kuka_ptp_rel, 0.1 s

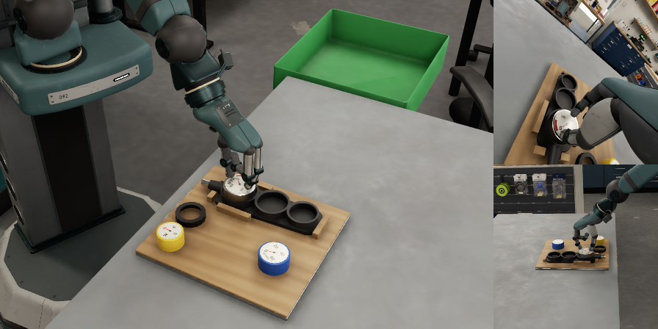R joints -7 21 109 14 -1, 620 85 63, 0 -1 -100, 99 14 0, 15, tips 15 26 124, 16 67 125, 6 44 75. Torso joints 479. Camera 1266 -374 726, -63 46 -63, 59 81 0

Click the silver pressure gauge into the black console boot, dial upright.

PTP_REL {A1 -0.03, A2 0.31, A3 0.06, A4 -0.35, A5 0.02}
